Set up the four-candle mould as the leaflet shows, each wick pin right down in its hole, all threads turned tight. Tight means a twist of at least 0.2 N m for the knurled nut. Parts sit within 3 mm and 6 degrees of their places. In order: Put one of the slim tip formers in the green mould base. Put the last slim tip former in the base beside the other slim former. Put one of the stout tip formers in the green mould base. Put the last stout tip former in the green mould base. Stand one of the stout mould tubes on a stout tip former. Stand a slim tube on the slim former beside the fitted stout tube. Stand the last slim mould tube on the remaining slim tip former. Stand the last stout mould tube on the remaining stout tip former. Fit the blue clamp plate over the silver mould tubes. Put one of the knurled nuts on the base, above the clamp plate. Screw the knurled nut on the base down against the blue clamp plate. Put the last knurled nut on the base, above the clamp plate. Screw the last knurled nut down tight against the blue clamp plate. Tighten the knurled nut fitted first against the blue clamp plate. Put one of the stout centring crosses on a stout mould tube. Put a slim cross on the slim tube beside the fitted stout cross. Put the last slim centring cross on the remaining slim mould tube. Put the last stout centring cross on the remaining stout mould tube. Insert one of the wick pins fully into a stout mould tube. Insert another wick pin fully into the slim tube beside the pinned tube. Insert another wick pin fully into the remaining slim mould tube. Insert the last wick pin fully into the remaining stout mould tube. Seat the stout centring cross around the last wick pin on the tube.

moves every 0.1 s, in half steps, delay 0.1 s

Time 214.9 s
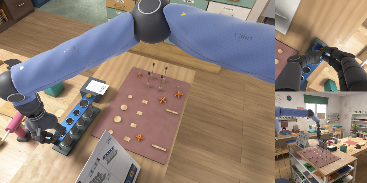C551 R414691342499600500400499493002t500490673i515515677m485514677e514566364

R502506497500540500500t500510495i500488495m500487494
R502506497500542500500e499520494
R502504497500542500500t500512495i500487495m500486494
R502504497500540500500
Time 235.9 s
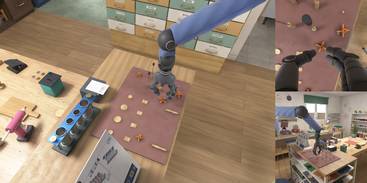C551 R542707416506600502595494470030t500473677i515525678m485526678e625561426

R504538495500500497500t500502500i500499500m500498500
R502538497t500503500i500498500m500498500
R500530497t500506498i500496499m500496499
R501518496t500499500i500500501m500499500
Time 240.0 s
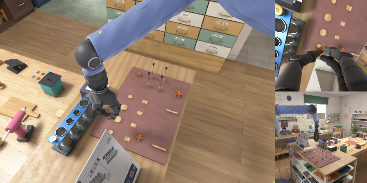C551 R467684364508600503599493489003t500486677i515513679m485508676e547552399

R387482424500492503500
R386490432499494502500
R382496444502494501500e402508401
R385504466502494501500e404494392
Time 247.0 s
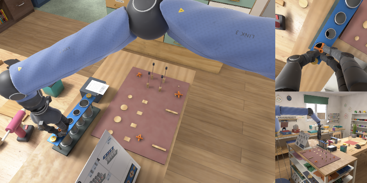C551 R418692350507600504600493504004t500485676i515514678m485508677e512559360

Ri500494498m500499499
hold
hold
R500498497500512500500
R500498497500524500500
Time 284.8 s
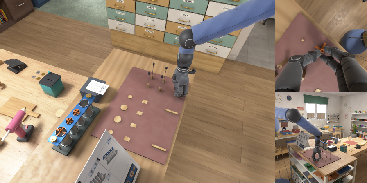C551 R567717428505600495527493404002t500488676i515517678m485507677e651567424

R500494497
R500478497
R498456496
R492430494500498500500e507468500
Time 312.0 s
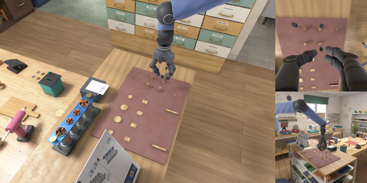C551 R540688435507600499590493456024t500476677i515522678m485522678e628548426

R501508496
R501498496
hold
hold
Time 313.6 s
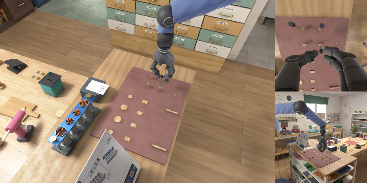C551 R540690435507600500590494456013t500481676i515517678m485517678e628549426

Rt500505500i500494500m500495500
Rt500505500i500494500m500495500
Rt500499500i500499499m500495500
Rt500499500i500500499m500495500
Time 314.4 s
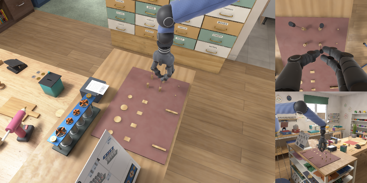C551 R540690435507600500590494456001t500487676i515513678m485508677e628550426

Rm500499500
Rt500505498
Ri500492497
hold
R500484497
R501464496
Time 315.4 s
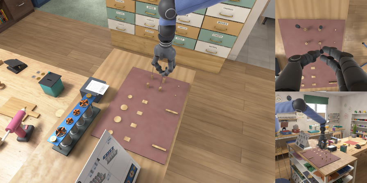C551 R540676435506600500590494456000t500487676i515513679m485507676e632544425

R481410486500496497500
R459406471501492498500
R434416458500490500500
R414426445498488499500e422458491
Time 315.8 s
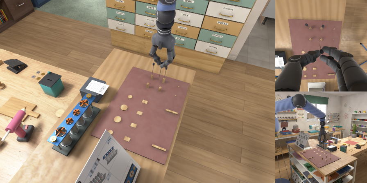C551 R532658430506600501592495460000t500487676i515513679m485507676e628534424

R401446435500484497500e393440482
R392456431501484498500e384444478
R393468432500484500500e391468478
R392472431500484500500e392484476
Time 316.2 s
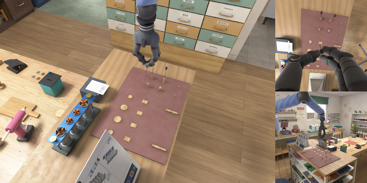C551 R510649416507600502596494471000t500487676i515513679m485507676e605523419

R392476431500482500500e392490471
R388476426500480500500e387492464
R389474428502482501500e392492461
R387472427502482501500e391492455
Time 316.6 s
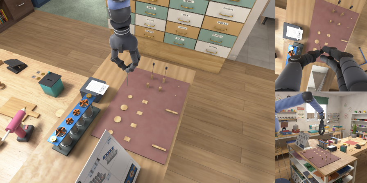C551 R487644402507600503599493484000t500487676i515513679m485507676e581520412

R390474427502482501500e392494451
R387476427500482503500e393496446
R389476428499482502500e395496440
R389474428502482501500
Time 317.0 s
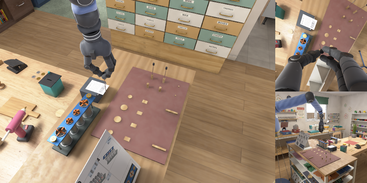C551 R463640387507600504600493498000t500487676i515513679m485507676e559517399

R387474427502482501500
R389476428502484501500
R395486430500486503500e401496412
R404500438500488503500e407492407
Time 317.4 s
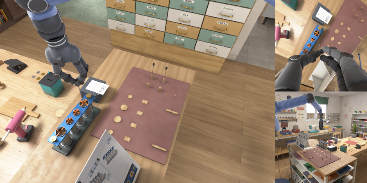C551 R439636372507600505599493509000t500487676i515513679m485507676e537516382

R420516447502490501500e422510421
R445534463502492501500
R470544480
R488538493500498503500
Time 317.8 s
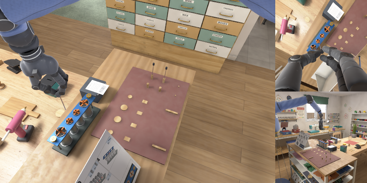C551 R426642364507600505599493515000t500487676i515513679m485507676e525519370

R497524498
R502508497
R502502494
R501498496
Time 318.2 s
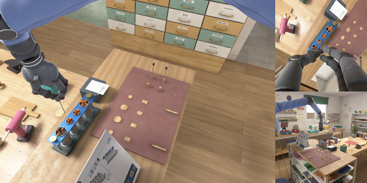C551 R425646364505600505599494516000t500487676i515513679m485507676e524522370

hold
hold
hold
hold
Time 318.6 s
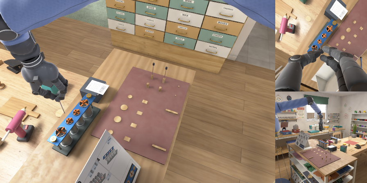C551 R425646364505600505599494516000t500487676i515513679m485507676e524522370

R500514497501500498500
R498530496502500497500
R498542496504500495500
R497540498504500495500
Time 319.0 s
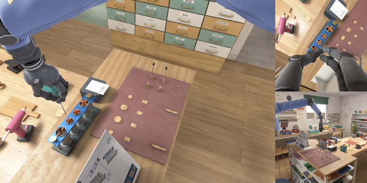C551 R425651364508600507598492515000t500487676i515513679m485507676e521526368

R497530498
R500518497
R502508497
R502502497
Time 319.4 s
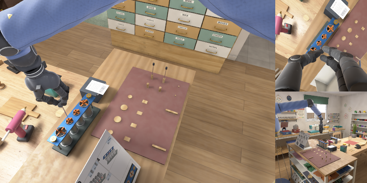C551 R425657364509599507598490515000t500487676i515513679m485507676e520529367

hold
hold
hold
hold
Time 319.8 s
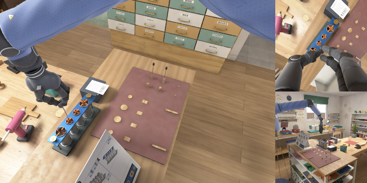C551 R425657364509599507598490515000t500487676i515513679m485507676e519529367

hold
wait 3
R501506496
R501516496
R501520496
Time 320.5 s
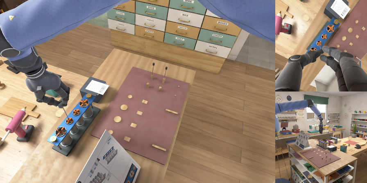C551 R425659364509599507598490515000t500487676i515513679m485507676e519531367

R501522496
R501534496
R502550497
R501566496
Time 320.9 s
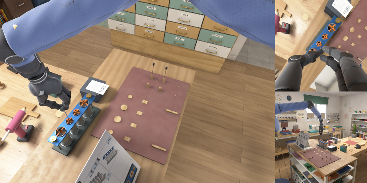C551 R425666364509599507598490515000t500487676i515513679m485507676e518536367

R500576497
R500578497
R500568497
R501548496
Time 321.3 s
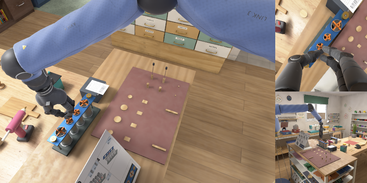C551 R424683364509599507598490515000t500487676i515513679m485507676e515547366

R502530497
R502518497
R501512496
R501508496
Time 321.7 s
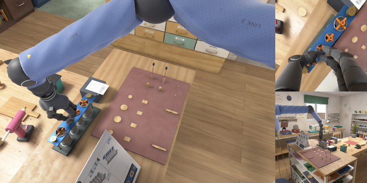C551 R425689364509599507598490515000t500487676i515513679m485507676e515551365

hold
hold
hold
Rt500503499i500493498
Rt500501500i500497499
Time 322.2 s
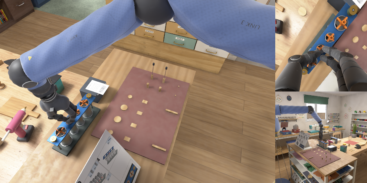C551 R425689364509599507598490515000t500487676i515513679m485507676e515552365

Rt500499500i500501500m500501500
Rt500498500i500502500m500502500
Rt500497499i500503499m500504500
Rt500496499i500504499m500505500
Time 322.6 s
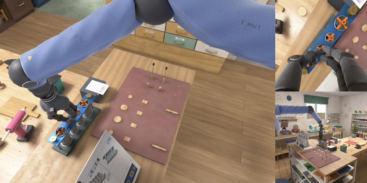C551 R425689364509599507598490515004t500485676i515515679m485509676e515552365

Rt500493500i500507500m500510501
Rm500509501
Ri500503500m500507502
Rm500504501
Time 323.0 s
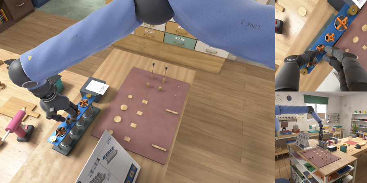C551 R425689364509599507598490515019t500478676i515521679m485518677e515552365

hold
hold
R500480497t500498500i500502500m500502500
R501458498m500502500e498476493
R509434504i500501500
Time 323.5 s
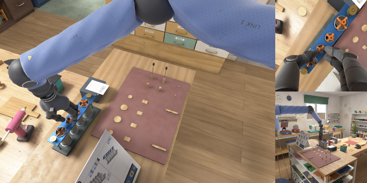C551 R424686364508599507598490515022t500477676i515522678m485521678e515548366

R522420511500502500500
R539418532500508500500
R557430548498510499500
R574446568498512499500
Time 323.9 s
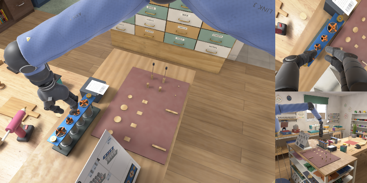C551 R430671369508599508599491512024t500476676i515522678m485522678e524536375

R587462578498514499500
R594476584498516499500
R596484585498516499500e580486570
R596488585498516499500e579488565
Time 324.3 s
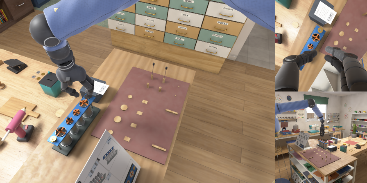C551 R448664386508599506600491502024t500476676i515522678m485522678e542530391

R594490584500516500500
R597494584500516500500
R596490585500518500500
R594490584498518499500
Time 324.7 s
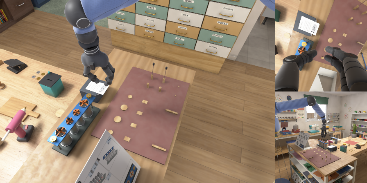C551 R469662405508600505599492490024t500476676i515522678m485522678e562527405

R596492585498518499500e583498540
R596490585500516500500
R596490582500516500500
R594490581500516500500
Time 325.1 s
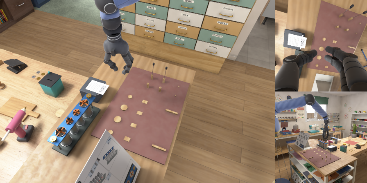C551 R489661424508600503597493478024t500476676i515522678m485522678e582526414

R596490585500518500500
R594490584500516500500e576504522
R598492586500516500500e574508521
R593500583500514500500e578534523
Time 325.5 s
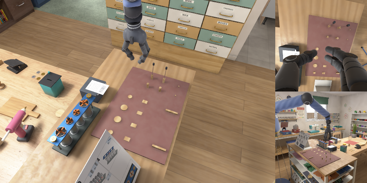C551 R509660443508600501594493466024t500476676i515522678m485522678e601526419

R586510575500512500500e569544522
R573528563501510498500e546540515
R552540544503508500500e521532508
R530558523
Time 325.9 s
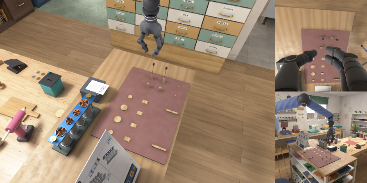C551 R526664459508600500591493458024t500476676i515522678m485522678e613534423

R513560510e497554508
R503546502e495554506
R504532498500502500500e499544504
R501514496
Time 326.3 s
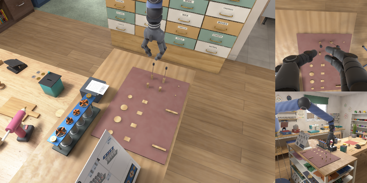C551 R529676461508600500590493457024t500476676i515522678m485522678e614543424

R501502496502500501500
hold
hold
hold
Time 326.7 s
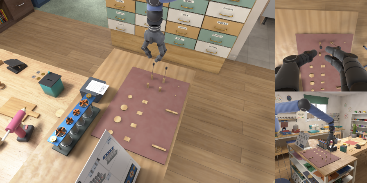C551 R529677461508600500590493457024t500476676i515522678m485522678e614543424

hold
R501514496
R503532492
R503544492
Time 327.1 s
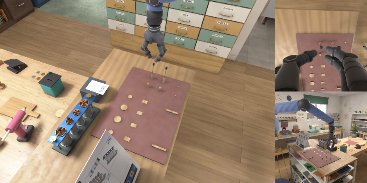C551 R529681461508600500590493457024t500476676i515522678m485522678e614545424

R501544496
R501536496
R500522497
R501510496
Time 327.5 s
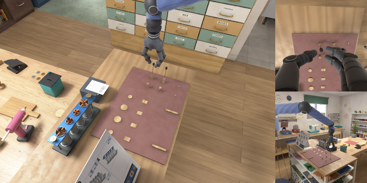C551 R529689461508600500590493457024t500476676i515522678m485522678e612550425

hold
hold
hold
hold
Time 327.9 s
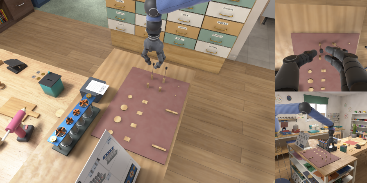C551 R529690461508600500590493457024t500476676i515522678m485522678e612550425

Rt500504500i500495500m500496500
Ri500494500m500495500
Rt500504500i500494500m500495500
Rt500504500i500494500m500495500
Rt500504500i500494500m500495500
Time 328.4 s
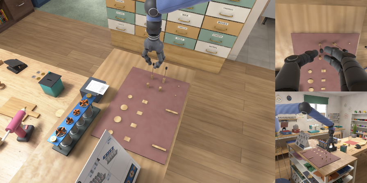C551 R529690461508600500590493457014t500480676i515516678m485517678e612550425

Rt500504500i500494500m500495500
Rt500504501i500494500m500495500
Rt500499500i500499499m500495500
Rt500499500m500495500
